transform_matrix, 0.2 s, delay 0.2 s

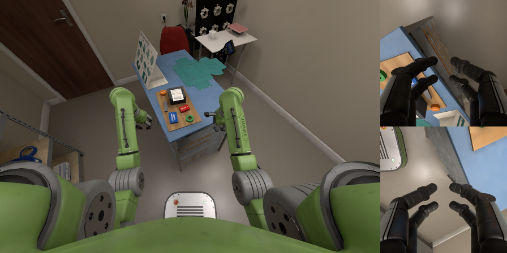R 497 -155 974, 18 0 -98, 98 0 18, 20, tips 18 -18 146, 18 18 147, -18 18 147, -18 -18 147. L 496 261 973, 17 0 -98, 0 100 0, 20, tips 18 18 147, 18 -18 147, -18 -18 147, -18 18 147. Base. Head 0 57. Camera 102 4 1572, 54 0 -84, 0 -100 0
right matrix: -0.002 0.984 0.177 0.497 1.000 0.002 -0.001 -0.155 -0.002 0.177 -0.984 0.974; gripper: 0.020; thumb: 0.018 -0.018 0.146; index: 0.018 0.018 0.147; middle: -0.018 0.018 0.147; ring: -0.018 -0.018 0.147
left matrix: -0.985 -0.001 0.174 0.496 -0.002 1.000 -0.004 0.261 -0.174 -0.004 -0.985 0.973; gripper: 0.020; thumb: 0.018 0.018 0.147; index: 0.018 -0.018 0.147; middle: -0.018 -0.018 0.147; ring: -0.018 0.018 0.147
base: 0.000 0.000 0.000
head: 0.002 0.998

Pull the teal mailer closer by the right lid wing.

right matrix: -0.002 0.984 0.177 0.497 1.000 0.002 0.002 -0.155 0.001 0.177 -0.984 0.974
left matrix: -0.985 -0.002 0.174 0.496 -0.002 1.000 -0.002 0.261 -0.174 -0.002 -0.985 0.973
base: 0.026 -0.088 0.071
